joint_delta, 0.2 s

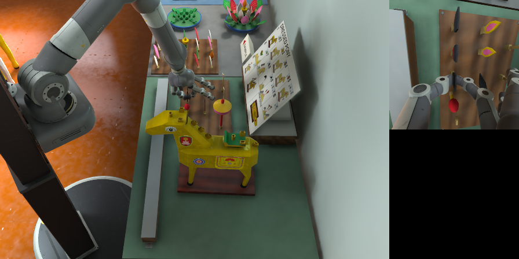R joints -7 53 -1 107 -7 10 44, 611 54 50, 19 -1 -98, 80 -58 16, 0, tips 0 -11 175, 30 117 163, 0 9 177, -30 117 163. Torso joints 824. Base. Camera -23 -949 1266, 35 52 -78, 82 -57 -1

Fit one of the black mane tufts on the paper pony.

R502472501510496521492501t500519491i500492506m500471484r500492505 B500500500
